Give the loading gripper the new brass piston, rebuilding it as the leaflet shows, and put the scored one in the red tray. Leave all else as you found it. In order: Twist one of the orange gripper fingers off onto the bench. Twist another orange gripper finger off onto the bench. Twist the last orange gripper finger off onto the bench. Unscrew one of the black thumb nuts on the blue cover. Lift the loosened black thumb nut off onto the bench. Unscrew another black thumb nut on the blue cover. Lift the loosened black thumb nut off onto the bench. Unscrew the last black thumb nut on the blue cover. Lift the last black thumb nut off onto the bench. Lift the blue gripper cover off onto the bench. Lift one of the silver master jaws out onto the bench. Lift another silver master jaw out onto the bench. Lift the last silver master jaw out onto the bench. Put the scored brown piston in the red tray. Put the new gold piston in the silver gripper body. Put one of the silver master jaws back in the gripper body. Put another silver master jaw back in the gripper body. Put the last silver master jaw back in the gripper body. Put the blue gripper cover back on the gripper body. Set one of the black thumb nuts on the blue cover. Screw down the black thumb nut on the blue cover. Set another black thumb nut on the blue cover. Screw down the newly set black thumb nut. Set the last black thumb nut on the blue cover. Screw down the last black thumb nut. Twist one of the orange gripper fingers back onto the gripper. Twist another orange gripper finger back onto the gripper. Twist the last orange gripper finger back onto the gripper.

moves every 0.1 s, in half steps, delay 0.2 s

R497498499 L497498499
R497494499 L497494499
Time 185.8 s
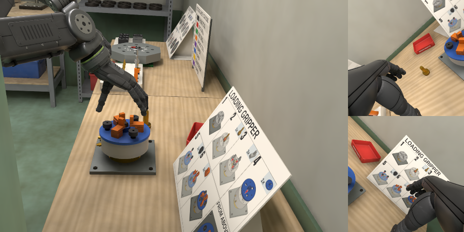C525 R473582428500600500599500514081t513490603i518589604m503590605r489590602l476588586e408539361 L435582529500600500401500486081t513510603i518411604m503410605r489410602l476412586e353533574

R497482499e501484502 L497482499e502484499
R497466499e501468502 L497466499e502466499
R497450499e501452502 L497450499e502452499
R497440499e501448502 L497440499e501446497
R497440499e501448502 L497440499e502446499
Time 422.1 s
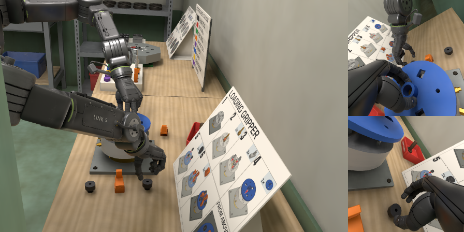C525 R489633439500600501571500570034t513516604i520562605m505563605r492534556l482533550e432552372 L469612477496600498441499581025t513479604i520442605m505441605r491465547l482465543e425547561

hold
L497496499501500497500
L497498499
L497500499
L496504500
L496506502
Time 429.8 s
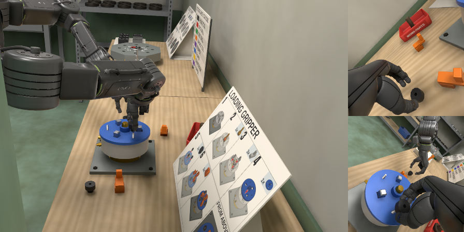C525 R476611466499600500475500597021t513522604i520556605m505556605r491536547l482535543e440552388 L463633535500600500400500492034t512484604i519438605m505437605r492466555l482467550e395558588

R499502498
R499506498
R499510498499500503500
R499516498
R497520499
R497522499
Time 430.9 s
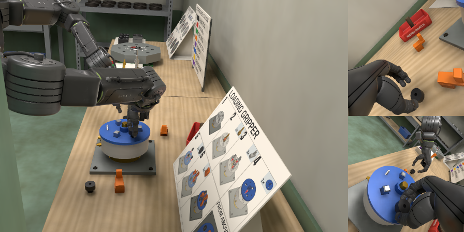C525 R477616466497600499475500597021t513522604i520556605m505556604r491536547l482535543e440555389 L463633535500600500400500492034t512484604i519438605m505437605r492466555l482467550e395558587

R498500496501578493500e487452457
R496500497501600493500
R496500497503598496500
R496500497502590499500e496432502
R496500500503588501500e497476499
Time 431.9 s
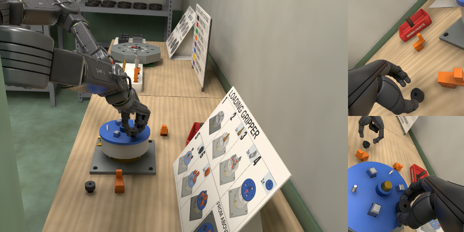C525 R476616466500600499570501572021t511522604i520556605m505556604r491536547l482535543e438543383 L463633536500600500400500492034t512484604i519438605m505437605r492466555l482467550e395558588

R500498500500564500500t501505499i499496499m500498499
R500498500497484504500t499500500i500501500m500501500e499486498
R499498498495416507500t500499500i500502500m500502500
R496498497496386509500i500503500m500503500
R498496496496380509500t500499500i500503500m500503500
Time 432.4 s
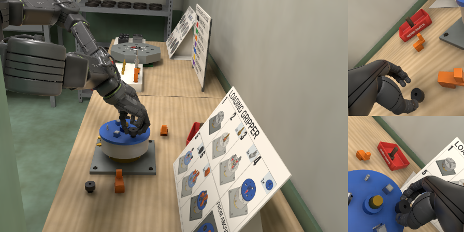C525 R477616466498600499596502529024t511520604i520556605m505556604r491536547l482535543e440546388 L463633536500600500400500492034t512484604i519438605m505437605r492466555l482467550e395558587

R500494500497382506500
R501492502496382505500m500501500
R499494503495380503500m500499500
R497496504492376502500i500501500m500500501r500500501l500500501
R496496502492374502500t501499500r500499503l500499502e520550551
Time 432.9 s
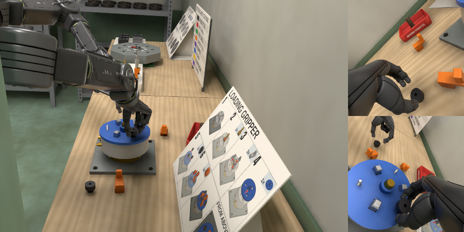C525 R476616466496600491547509588028t511519604i520560605m505560604r491536547l482535543e439543385 L463633535500600500400500492034t512484604i519438605m505437605r492466555l482467550e395558588

R494496501493374499500t501504500i500495500m500496500r501498508l501498507
R494496501492374497500t501503500i500498500m500499500
R494496501495424498500t501508499i499496499m500497499r500500504l501499504e513512550
R496498500496510500500t501512497i499494498m500496498r500501498l500501499
R499500498497590499500t501515496i499494498m500494498r500500497l501500498e492468463
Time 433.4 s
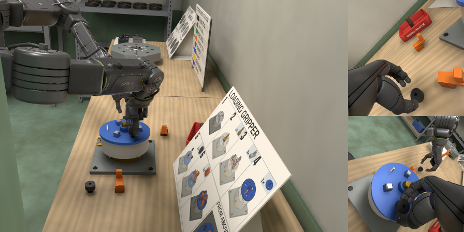C525 R477615466508599486458516590025t512521604i520559606m505558605r492534554l482533548e442553394 L463633536500600500400500492034t512484604i519438605m505437605r492466555l482467550e395559588

R502500499499634498500t501515496i499493499r500500498
R502498499502644499500m500495499r500500498l500500498
R502498499502642499500r500500498l500500498
R499498498503640501500i499493498r500500498
R499498498503642501500r500500498l500500498e499460512
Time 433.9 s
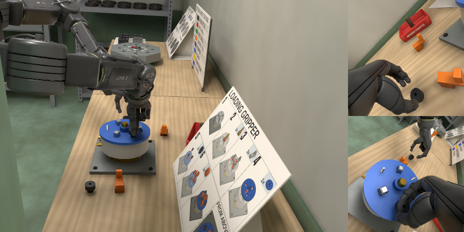C525 R477615466500598481507519598022t512523604i520557605m505556604r492534552l483533547e441546391 L463633535500600500400500492034t512484604i519438605m505437605r492466555l482467550e395558588

R501498497502646499500
R501498497502648499500t503514496r500501498l500501498
R501498497501650497500e514500553
R500498496501650497500e516488578
R498498496499632498500e512480579
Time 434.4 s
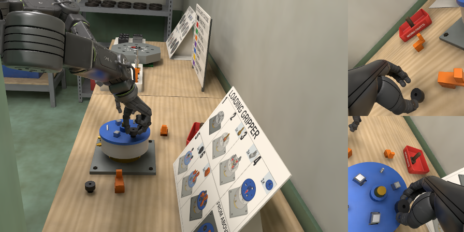C525 R476615466483598494593518532022t511522604i520557605m505556605r492534549l482534544e441538395 L463633535500600500400500492034t512484604i519438605m505437605r492466555l482467550e395558587

R499498498497586499500t504514496r499501499l500501499
R499498498
hold
hold
R499498498500502500500
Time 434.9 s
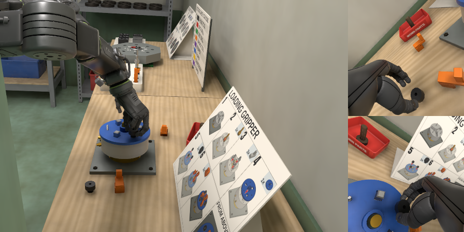C525 R477616466484599506592517464022t511522604i520556605m505556605r491535547l482535543e443535405 L463633536500600500400500492034t512484604i519438605m505437605r492466555l482467550e395558587

hold
hold
hold
R500498500500450500500t503509498i499497499m500497499
R499498503498400501500t500502500i500499500m500499500e491494453
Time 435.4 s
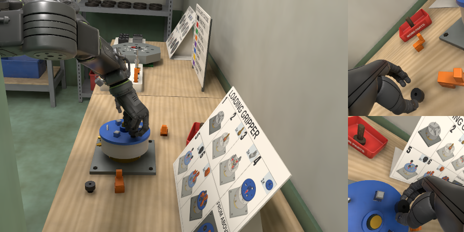C525 R477616466485599507591517463022t512522604i520556605m505556605r491536547l482535543e443535405 L463633536500600500400500492034t512484604i519438605m505437605r492466555l482467550e395558587

R499498503499364503500t500499500i500501500m500501500
R497498504499354503500t499499500i500502500m500502500e486500439
R496498502500354500500t500498500i500502500m500503500
R496498502502356499500i500502500
R496498500502360499500
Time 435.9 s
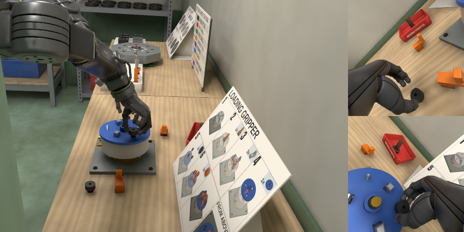C525 R477616466483598492591518538026t512520605i520558605m505558605r491536547l482535543e441535394 L463633535500600500400500492034t512484604i519438605m505437605r492466555l482467550e395558588

R497498499503362501500t500499500r500500501l500500501
R497498499503360501500r500499502
R495498498502356504500t501502500r500498508l501498507e510574519
R493498499502354504500t501505500i500496501m500496501l501498507
R493498499501354502500i500499501e515546562
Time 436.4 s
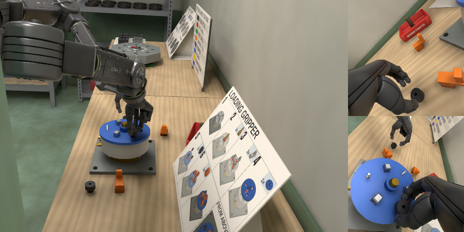C525 R477615466497598481523519596028t512518605i520559605m505559605r491535548l482535543e440543390 L463633536500600500400500492034t512484604i519438605m505437605r492466555l482467550e395558588

R494500501503422501500t500504499i500499500m500499500l500500502
R496500500503518501500t500508498i499497498m500498498r500501498l500500499e498494492
R499500498502600499500t500514496i499494498m500496497r500500497l500500498
R501498497500636500500t501514496l501500498
R499496498502644499500t503514496i500494499m500494498r500500498l501500498e488436468
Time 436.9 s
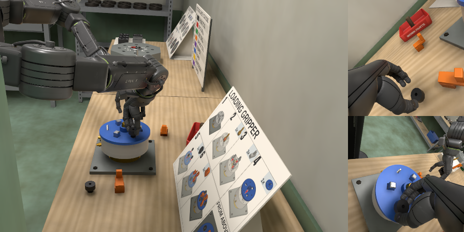C525 R477616466509598484453518586024t513521605i520558605m505557605r491534555l482533550e442551396 L463633536500600500400500492034t512484604i519438605m505437605r492466555l482467550e395557587

R500498500503642501500i499493498r500500498l501501498e492418497
R500498500504638498500r500500498e495434507
R499498498504638498500t504513497r500500498l500500498
R499496498502642499500
R499496498502646499500i499494499r500500498l500500498
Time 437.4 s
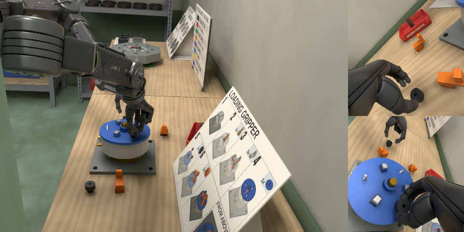C525 R477616466490598485557519580022t511523604i520558605m505556604r491534551l483534546e440537391 L463633535500600500400500492034t512484604i519438605m505437605r492466555l482467550e395558588

R499496498501648497500
R499498498500650496500e516498573
R498498501500604496500t502508498i500496499m500497499
R499498503498512496500t500501500i500499500m500499500r500500501l500500501
R500498504499424498500t500499500i500501500m500501500e493496470
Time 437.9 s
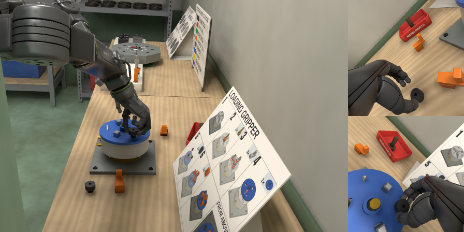C525 R476616465482598501598518497022t512523604i519558605m505556604r492534549l482534544e442536399 L463633535500600500400500492034t512484604i519438605m505437605r492466555l482467550e395558587

R499498503500372500500t501499500i500502500m500502500
R498498501500356500500t501499500i500503500m500502500e486496448
R497498499502354499500i500501500
R497496499502356499500i500499500
R497496499502360499500
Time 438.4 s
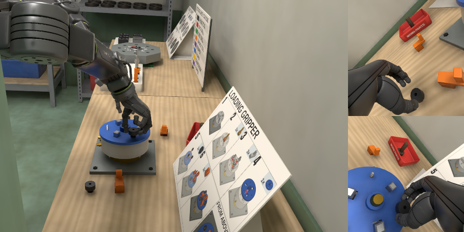C525 R476616466484598491587519545027t512520605i519560605m505559605r492534550l482534545e440535394 L463633535500600500400500492034t512484604i519438605m505437605r492466555l482467550e395558588

R498496501502362499500
R496498500503360501500
R495500498503356501500t501501500i500498501m501498501r500500506l501499505e514570527
R495500498503352501500t501504499i500499500m501500500r500500505
R495498498503372501500t501510498i500497499m500497499r500500503l500500503
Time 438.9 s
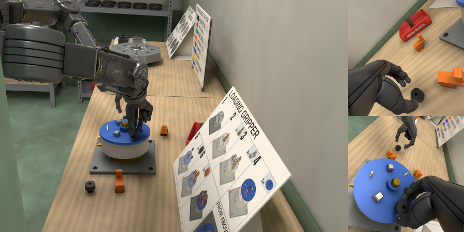C525 R477615466500598481504519598027t512520605i519559605m505559605r492534550l482533545e441547392 L463633535500600500400500492034t512484604i519438605m505437605r492466555l482467550e395558588

R496498500503458501500t501515496i500494498m500495498r500500498l500500498
R497498499500552500500i499493498e495484478
R500498500499620498500t500515496m500495499l501500498
R500498500500642500500r500500498l501501498e487434462
R502498499502644499500i499493499r500500498
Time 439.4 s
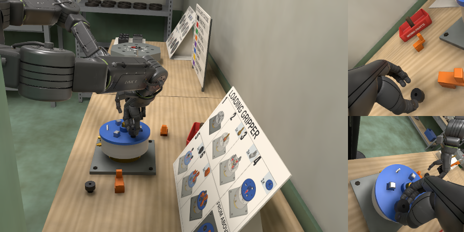C525 R477616466508598484458518589022t513522604i520558605m505557604r492533553l482533548e442551395 L463633536500600500400500492034t512484604i519438605m505437605r492466555l482467550e395558588

R502498499504638500500t502514496r500500498l500500498
R500498500502638499500r500500498l500500498e496448509
R499498498503640501500
R501498497502644499500
R501498497501648497500t503514496m500495498r500501498l500501499
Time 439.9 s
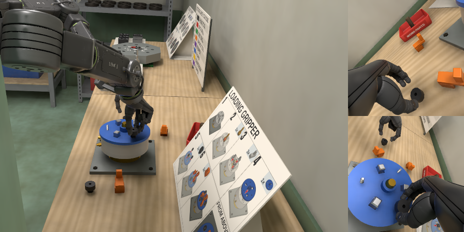C525 R476616466489598486564518575022t512523604i520557605m505557605r492533550l482533545e440536392 L463633536500600500400500492034t512484604i519438605m505437605r492466555l482467550e395558588

R501498497501648497500e516500564
R501498497501646497500e515496576
R499498498499610498500
R499498498497562499500
R499498498498524501500t504515496i499495499r500501499l500501499
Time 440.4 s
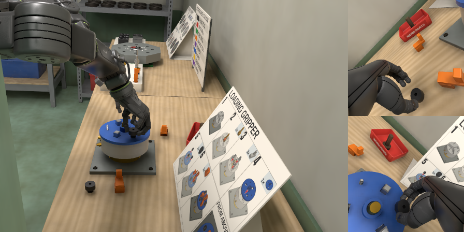C525 R476616466483598505596517480022t511522604i520557605m505556604r492534548l482534544e443535403 L463633535500600500400500492034t512484604i519438605m505437605r492466555l482467550e395558587

hold
hold
R500498500498450501500t504513497m500496499e496496480
R501498502498402501500t501505499i500498500m500498500
R499498503500364500500t499500500i500501500m500501500e487494437
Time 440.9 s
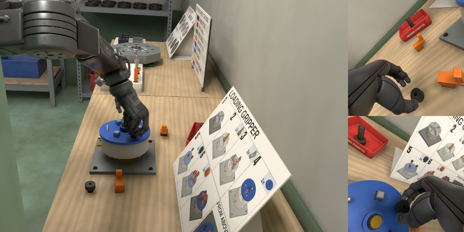C525 R476616466485599507591517463022t511522604i520557605m505556604r492535547l482535543e443535405 L463633535500600500400500492034t512484604i519438605m505437605r492466555l482467550e395558587

R496498502500354500500t499499500
R496500502500354500500t499499500i500502500m500502500
R496500500500358500500t499498500i500503500m500502500
R497498499502362499500m500502500
R497498499503364501500
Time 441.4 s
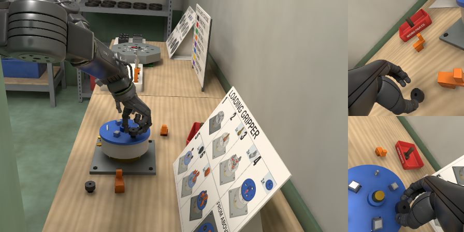C525 R476616466486598489581518556026t511520605i520558605m505558605r492535547l482535543e440535393 L463633536500600500400500492034t512484604i519438605m505437605r492466555l482467550e395558587

R497498499503362501500t500499500r500499503l500499503
R496498500501356502500t502502500i500499500m500501501r500499507l501498506
R495498498503352501500t502505500i500495500m500496501r500499508l501498507e513564538
R493498499501352502500t501505500
R494498501503412501500t500501500i500499500m500498500
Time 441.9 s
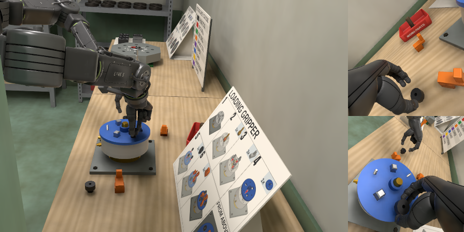C525 R477616466502598481493519598029t512519605i520560605m505560605r492534551l482534546e442549393 L463633535500600500400500492034t512484604i519438605m505437605r492466555l482467550e395558587

R496500500501508502500t500505499i500497499m500499499
R499500498500594500500t501512497i500495498m500497498r500500498l500500498e491472462 Le505500497
R501498497500636500500t501516495i499493498m500495497
R501496497503644501500t503515496m500495498r500500497
R500496500504642500500t504514496i499492498m500494498l500500498e490420489
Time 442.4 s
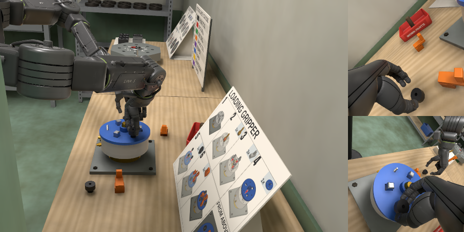C525 R477616466505598482477519595022t511522604i520557605m505557605r492534554l482533549e441548392 L463633536500600500400500492034t512484604i519438605m505437605r492466555l482467550e395558587

R497498499504638498500i499491498r500500498e494432505
R497498499504638498500r500500498l501500498
R497498499502642499500t504514496r500500498l501501498
R499496498502646499500
R499496498501648497500t505514496r499500498l500500498
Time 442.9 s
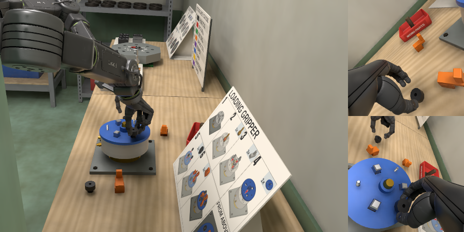C525 R477616466487598487571518568021t511523604i520557605m505556604r492534551l483533546e440535393 L463633535500600500400500492034t512484604i519438605m505437605r492466555l482467550e395558587

R500496500501650497500e515498571
R498496501501612497500t503509498i499495499m500497499r500500499l500500499
R499496503498522496500t500502500i500499500m500499500r501500501l500500501e502490521
R500498504499432498500t500499500i500501500m500501500e493490474
R499498503499374498500t501499500i500502500m500502500r500500501
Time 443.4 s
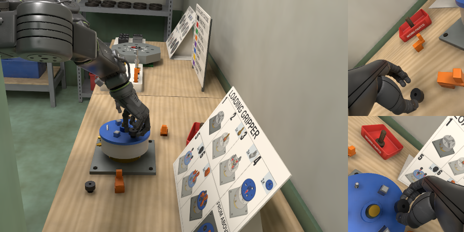C525 R476616466483598505596518478022t510522604i520557605m505556604r492534549l482533544e442535402 L463633535500600500400500492034t512484604i519438605m505437605r492466555l482467550e395558587

R496498502500356500500t501499500i500503500m500502500
R496498500500356500500m500502500e490506455
R497498499502360499500
R498498501502364499500e499546471
R498498501502364499500e503582476
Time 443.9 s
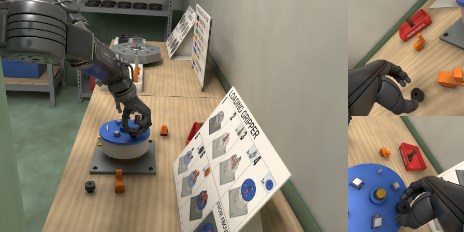C525 R476616466486598488577519561027t511520605i520560605m505559605r492534550l482533545e440535393 L463633536500600500400500492034t512484604i519438605m505437605r492466555l482467550e395558587

R497498499502360499500m500499500 Le502502499
R495498496503356501500t501501500i499498500m501499501r499500505l500499505
R494500497503352501500t501502500i499495500m501496501
R493498499503362501500t501502500i500499500m500501500e518542565
R494498501501440502500t501506499i500498499m500499499l500500501
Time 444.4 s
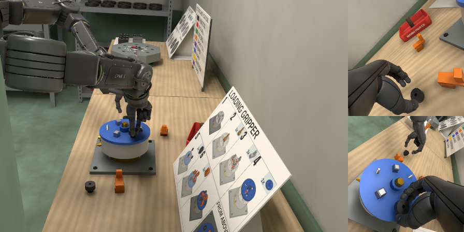C525 R477616466501598481497519598027t511520605i520560605m505559605r492534551l482533546e441548391 L463633535500600500400500492034t512484604i519438605m505437605r492466555l482467550e395558587

R497498499500536500500t501511497i500496499m500497498r500501498l500501498
R501498497500610500500t501516495i499494498m500494498r500500497l501500498e489470454
R501498497502640499500t502515496i499494499l501500498
R500498500502644499500i499493498m500494498r500500498l501500498e488430473
R498498501504642498500r500500498
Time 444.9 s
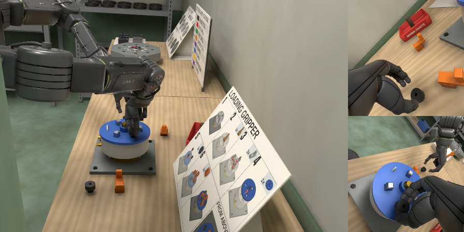C525 R477616466504598482483519597022t511523604i520558605m505557604r491534553l482533548e441549391 L463633535500600500400500492034t512484604i519438605m505437605r492466555l482467550e395558587

R498498501504640498500r500500498l500500498e496452502
R499496498504644498500t504514497r500500498l500500498
R499498498504648498500
R499498498504650498500t505514496i499494499r500501498l500501498e513498547
R499498498501650497500e516492564
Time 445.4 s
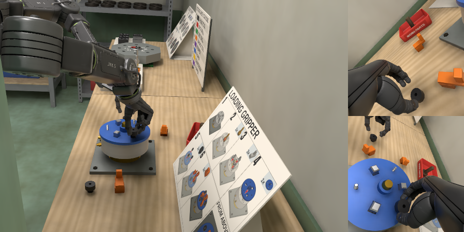C525 R477616466486598488576519562022t511523604i520557605m506557604r492534550l482533545e440539391 L463633535500600500400500492034t512484604i519438605m505437605r492466555l482467550e395558587

R499498498501648497500e515480585
R500498500499614498500e510476576
R500496500498566496500m499495499r500501499l500501499
hold
R500498500499506498500
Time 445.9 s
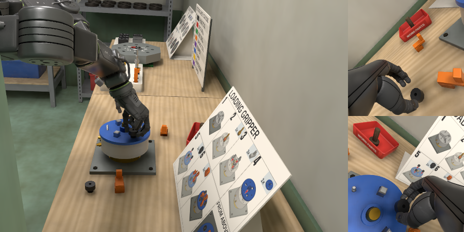C525 R476616466483598506595518473022t511523604i520557605m506557604r492535549l482534544e443537403 L463633535500600500400500492034t512484604i519438605m505437605r492466555l482467550e395558587

hold
R500498500500498500500t505513497r500501499
R501498502500464500500t502506499i500497500m500498500
R502498504500416500500t500499500i500501500m500501500r500499500e492492459
R500498504500376500500i500501500r500499501
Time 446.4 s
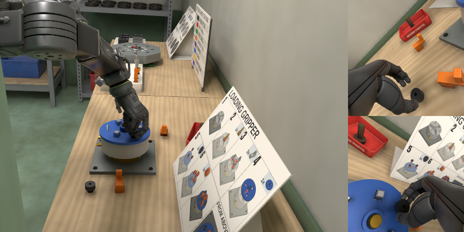C525 R476616466484599506592517464022t511523604i520557605m505556605r492536547l482535543e443535405 L463633535500600500400500492034t512484604i519438605m505437605r492466555l482467550e395558587

R499498503500358500500t499499500i500502500m500502500e486494439
R497498499502356499500t499499500i500503500m500502500
R497496499502358499500i500501500
R497498499502362499500
R497498499502364499500
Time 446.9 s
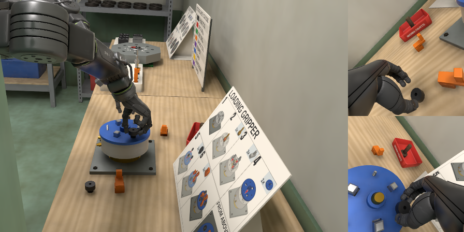C525 R476616466484598491589518541027t511520605i520559605m505559605r492535548l482535543e441535395 L463633536500600500400500492034t512484604i519438605m505437605r492466555l482467550e395558587

R497498499503362501500t501498500r500499503l500499503
R496498500503358501500i500501500
R495498498503354501500t501504500i500496500m501496500r500499507l501498507e514568531
R493498499503352501500t501505500
R494498501503386501500i500498500
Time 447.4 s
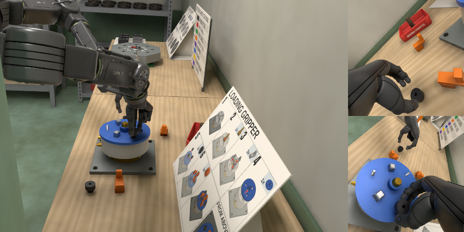C525 R477616466499598481510519598029t512518605i520560605m505560605r492534550l482534545e441545391 L463633536500600500400500492034t512484604i519438605m505437605r492466555l482467550e395558587

R496498500503478501500t501504499m500500499r500500501l500500501e506508515
R499500498500568500500t500510497i499497499m500498499r500500498l500500498
R501498497500626500500t500516495i499495498m500496498
R501498497502644499500t501514496r500500497l501500498e488440464
R500498500504644498500t502514496i499492498m499493498l501500498
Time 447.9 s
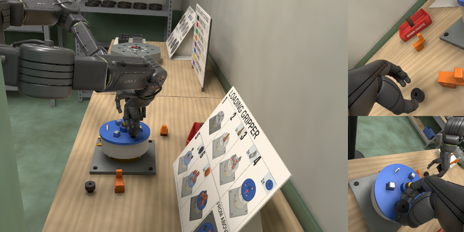C525 R477616466507598483461518590024t513521605i520558605m505557605r492534555l482533550e442550395 L463633536500600500400500492034t512484604i519438605m505437605r492466555l482467550e395558588

R500498500504640498500r500500498
R500498500502638499500r500500498l500500498e498452513
R500498500503640501500r500500498l500500498
R501498497502644499500
R501496497501646497500t504514496r500500498l500501498e513496550
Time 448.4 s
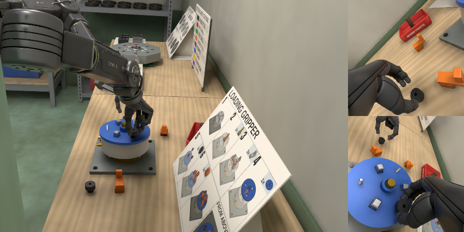C525 R476616466488598486567518572021t511523604i520557605m505556604r492534551l483533546e440536392 L463633536500600500400500492034t512484604i519438605m505437605r492466555l482467550e395558587

R501498497501648497500e515496567
R499498498499634498500t503511497i499495499m500496499l500500499e513494572
R500498500499552498500t500504500i500499500m500499500r500500501l500499501
R500496500497458499500t499500500i500501500m500501500e496492488
R498498501497386499500t500499500i500502500m500502500
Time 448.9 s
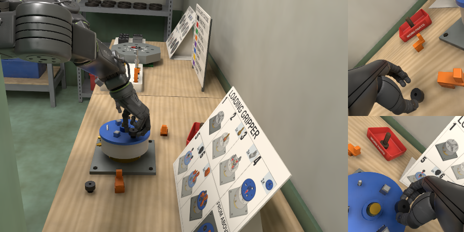C525 R476616466483598503598518487022t511522604i520557605m504556604r492533549l482533544e442535401 L463633535500600500400500492034t512484604i519438605m505437605r492466555l482467550e395558587

R497498499500358500500t501499500i500503500m500502500e487496446
R496498500500356500500i500502500
R497498499502360499500i501500500m500501500
R498498501502362499500i500499500
R498498501502364499500t500499500
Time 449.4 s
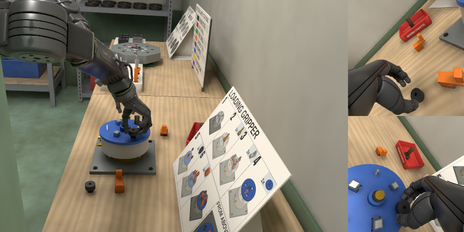C525 R476616466485598489581518556027t511520605i520559605m504559605r492533550l482532545e440534393 L463633535500600500400500492034t512484604i519438605m505437605r492466555l482467550e395558587

R497498499503362501500i499501500r500500502l500500501
R495498498501356502500t501501500m501501501r500500503l500500503
R493500499501352502500i500499501m501498501r500500505l500500505e514568540
R493498499501352502500t502506499i500498500m501499500l500501503
R494498501503412501500t502511497i500495499m500496498r500501500l500501500
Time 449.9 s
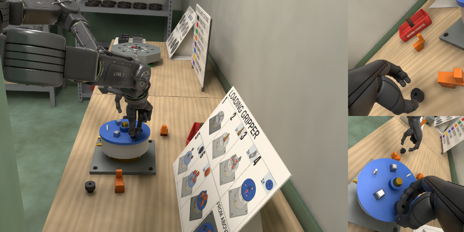C525 R477616466500598481504519598028t511519605i520560605m505559605r492533552l482532546e441546391 L463633535500600500400500492034t512484604i519438605m505437605r492466555l482467550e395558587

R497498499503508501500t502515496i499493498m500494497r500500497l501500498e499500498 Le504500498
R499498498500592500500t500514496l501500498
R499498498500636500500t500515496m500496499r500500498l501500498e487450455
R500498500502644499500i499494499r500500498l501500498 Le502502499
R500498500504642498500m500495499r500500498e490414494
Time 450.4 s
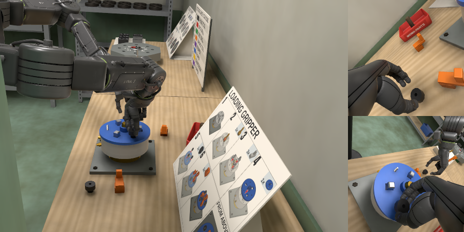C525 R477616466505598482476519595022t512523604i520558605m505557604r492533552l483533548e441548392 L463633535500600500400500492034t512484604i519438605m505437605r492466555l482467550e395558587

R500498500504638498500r500500498l500500498e494428510
R500498500503636501500r500500498l500500498e499454519
R500498500503636501500
R501498497502642499500
R501498497501646497500t504514497r499501499l500501499e514500552
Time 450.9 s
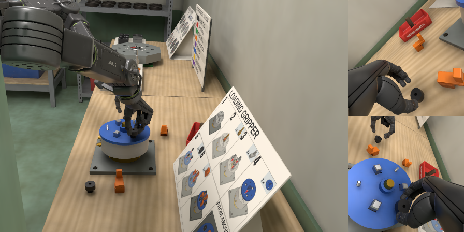C525 R476616466487598487571518568022t511523604i520557605m505557604r492533549l483533545e440535393 L463633536500600500400500492034t512484604i519438605m505437605r492466555l482467550e395558587

R501498497501650497500e515496571
R499498498499634498500
R499498498499590498500
Rt504515496r500501499l500501499e504500529
hold
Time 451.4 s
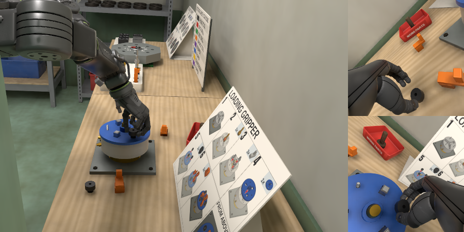C525 R476616466484598505595517474022t511522605i520557605m505557605r492534548l482534544e443535404 L463633536500600500400500492034t512484604i519438605m505437605r492466555l482467550e395558587

R499498498498504501500
hold
hold
R500498500500452500500t503510497i499497499m500497499r500501500
R501498502500402500500t501502500i500499500m500499500r500501500e492498450
